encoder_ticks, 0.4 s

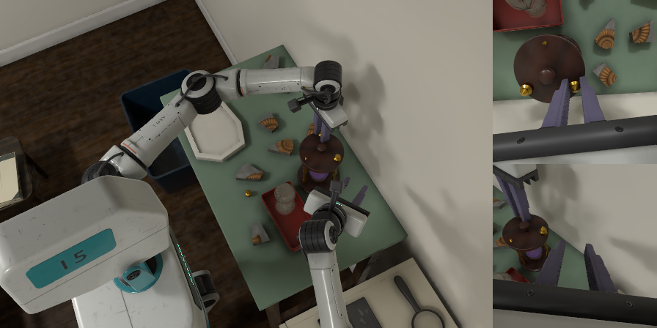R joints 73 21 -57 105 -132 78 36, 578 29 270, 64 45 -63, 58 -82 0, 34. L joints 95 26 -84 55 -91 99 -145, 603 235 183, 0 0 -100, -11 99 0, 19. Torso joints 360. Base. Camera 235 -337 1370, 11 43 -89, 91 -40 -8
2879,2291,1399,3246,550,2941,2459,34,3130,2347,1092,2674,1013,3178,402,19,360,0,0,2048

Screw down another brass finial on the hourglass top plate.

2879,2290,1399,3242,551,2939,2457,34,3125,2348,1090,2677,1012,3172,304,0,360,0,0,2048
